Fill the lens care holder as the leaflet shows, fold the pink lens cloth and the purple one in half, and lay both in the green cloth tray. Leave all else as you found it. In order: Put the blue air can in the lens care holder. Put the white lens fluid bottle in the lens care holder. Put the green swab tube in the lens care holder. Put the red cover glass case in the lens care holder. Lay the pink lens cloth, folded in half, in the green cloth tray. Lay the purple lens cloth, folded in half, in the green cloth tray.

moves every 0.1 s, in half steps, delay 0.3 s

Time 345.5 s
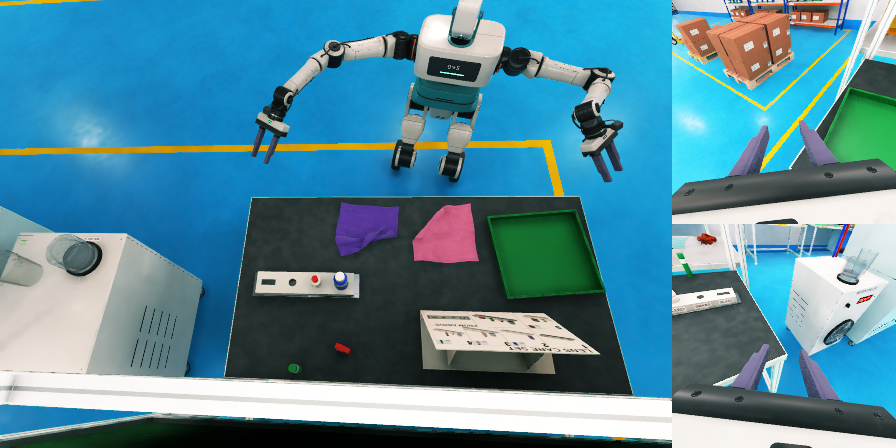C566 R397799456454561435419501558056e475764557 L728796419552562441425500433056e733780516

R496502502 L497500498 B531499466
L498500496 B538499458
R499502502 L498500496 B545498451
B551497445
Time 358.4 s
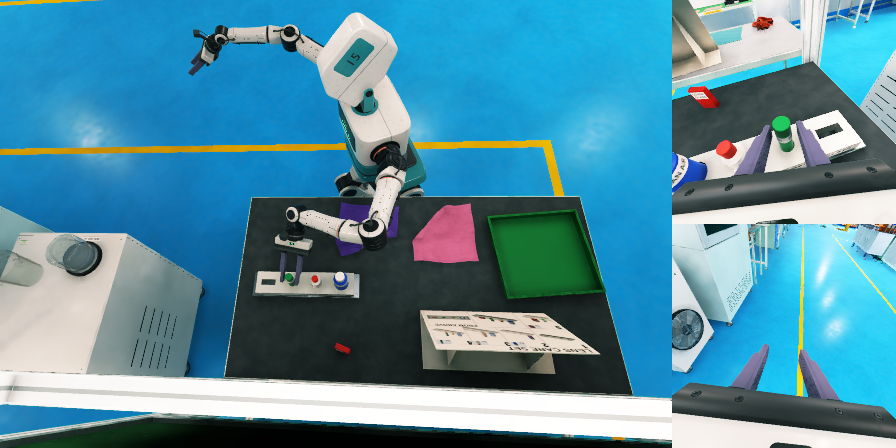C566 R301800592421561501501500600056e429764586 L430823333482562424403500523045e508761355

L534446458509502496500
L555476433515504495535
L568502416519506496500
L575516408520506494500
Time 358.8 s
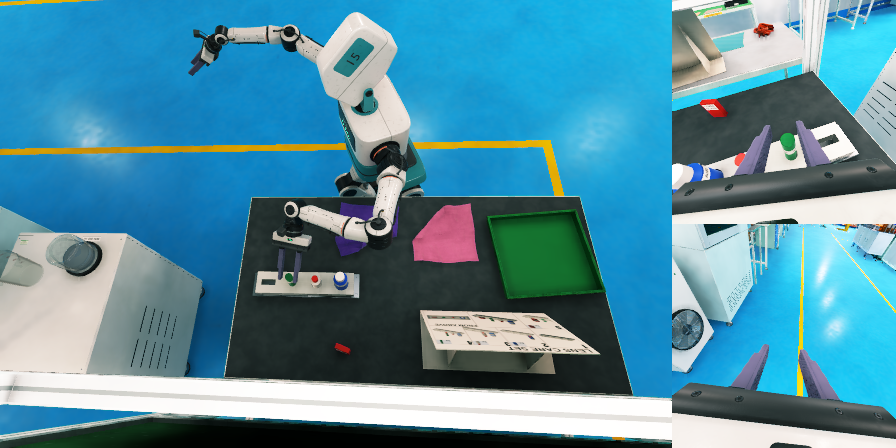C566 R301800592421562501501500600056e429764586 L432809331481564425403500525045e512758354

L577520406520506494500
L577520406520508494500
L578518408519508493500
L578518408520506491500
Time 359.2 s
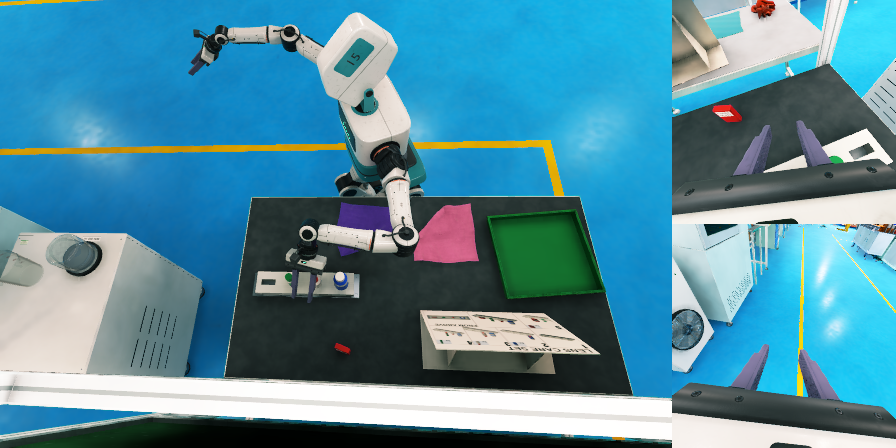C566 R301800591421561501501500600056e429764586 L447810312482575436404500528058e532766351

L575518408520506491500
L572518413519506493500
L566516423516506494500
L549510441510506495500
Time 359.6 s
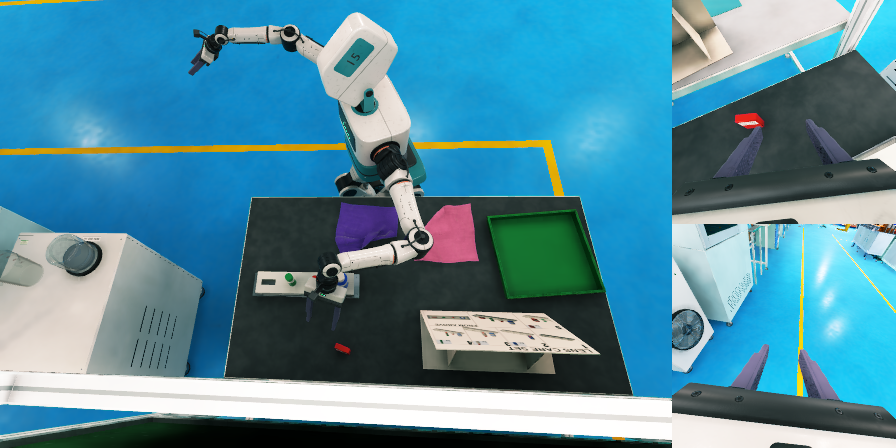C566 R301800592421561501501500600056e429764586 L464814292482585451406500534080e544774351

L531506463505504496500e488484500
L517502480502500497500
L505498492
L501502498500500500500
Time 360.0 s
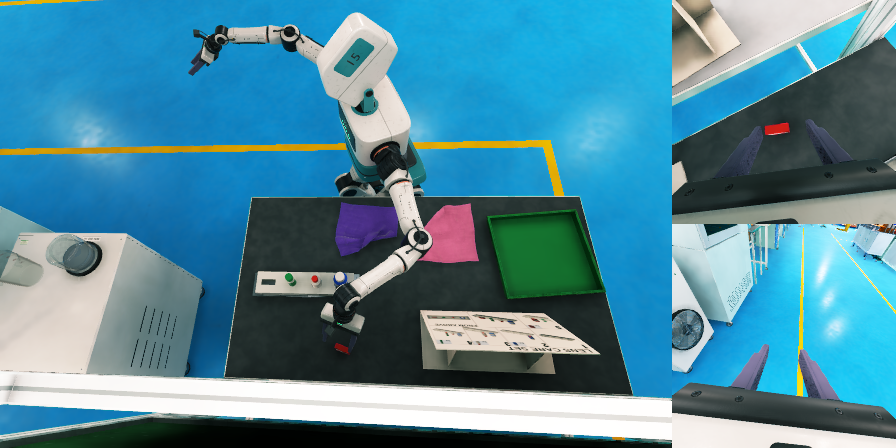C566 R301800592421561501501500600056e429764586 L477817277484591462407500538080e543774351

hold
hold
hold
hold
